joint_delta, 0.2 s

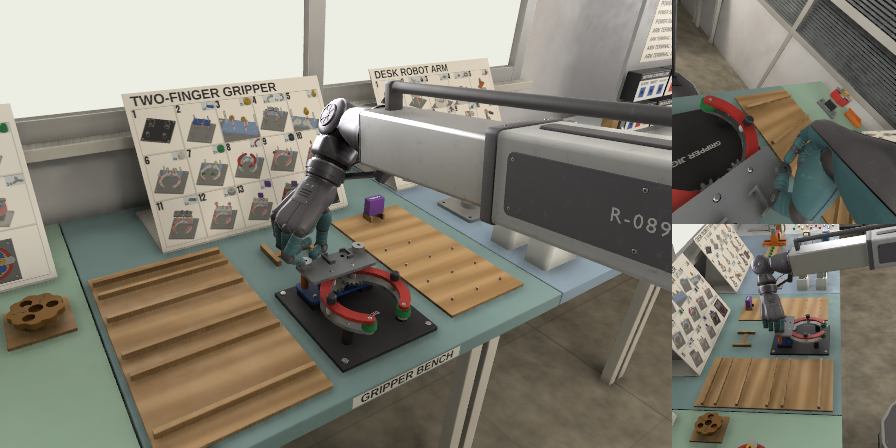R joints 1 81 225 34 -96 -114, 688 89 65, -1 0 -100, -38 93 0, 1, tips 17 32 103, 18 62 104, 7 34 83, -8 30 74, -18 31 67. Torso joints 637. Base. Camera 83 401 510, 75 -45 -48, -49 -87 5

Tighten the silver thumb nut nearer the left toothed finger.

R515492450540657698499t501505498i501494498m500500497r500499497l501500498 B500500500
